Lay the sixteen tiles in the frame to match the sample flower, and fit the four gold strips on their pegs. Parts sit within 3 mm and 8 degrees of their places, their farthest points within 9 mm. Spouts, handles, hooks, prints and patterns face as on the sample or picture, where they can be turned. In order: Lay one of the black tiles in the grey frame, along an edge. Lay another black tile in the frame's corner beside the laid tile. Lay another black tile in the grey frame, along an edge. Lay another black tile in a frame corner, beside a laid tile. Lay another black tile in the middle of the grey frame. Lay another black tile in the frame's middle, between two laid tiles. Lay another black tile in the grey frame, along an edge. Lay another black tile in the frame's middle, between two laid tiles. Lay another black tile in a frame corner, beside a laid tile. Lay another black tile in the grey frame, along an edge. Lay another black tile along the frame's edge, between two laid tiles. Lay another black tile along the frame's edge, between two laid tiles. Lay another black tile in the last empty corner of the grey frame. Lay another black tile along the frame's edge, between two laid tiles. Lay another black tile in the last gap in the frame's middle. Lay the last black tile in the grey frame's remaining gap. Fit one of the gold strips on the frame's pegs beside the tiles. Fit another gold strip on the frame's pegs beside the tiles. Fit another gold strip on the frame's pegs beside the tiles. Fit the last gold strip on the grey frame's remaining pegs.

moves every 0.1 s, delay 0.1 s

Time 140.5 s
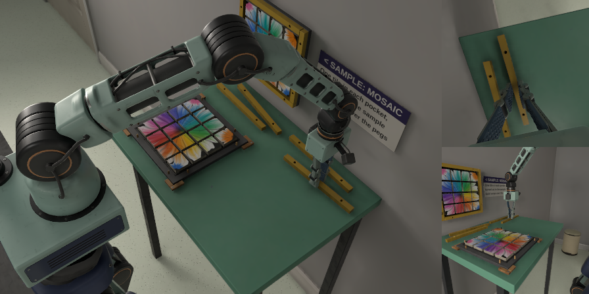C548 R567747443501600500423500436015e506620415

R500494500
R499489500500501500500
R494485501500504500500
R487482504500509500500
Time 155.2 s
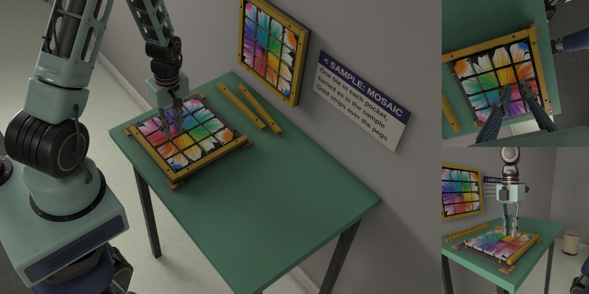C548 R473736483500600500419500441024e455588448

R546500537500501500500
R545501537
R545501537
R545500537e517527512
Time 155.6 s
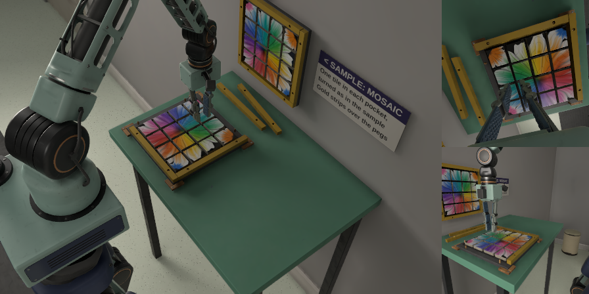C548 R493737499500600499418499442024e465599452

R545500537501501499500e516530513
R543502536e517534512
R538505530e516534510
R531507525e512531508
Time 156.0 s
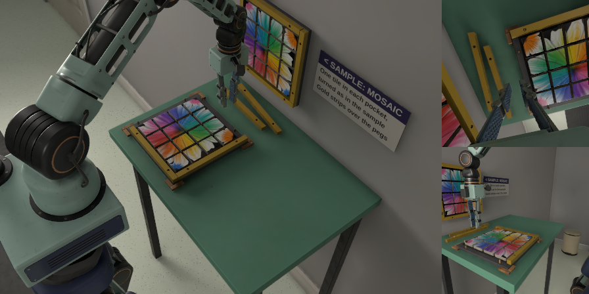C548 R512737514500600499418499443024e473614457

R519510517e508524506
R510511509e506517504
R504508504e502508502
R502503502e499501500
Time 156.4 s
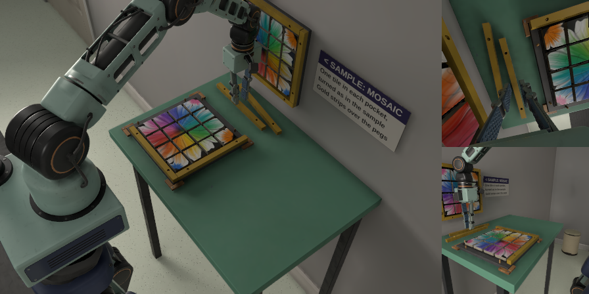C548 R517742518500600499418500443024e476622459

Re499499500
hold
hold
R500507500501501500500
R501513500
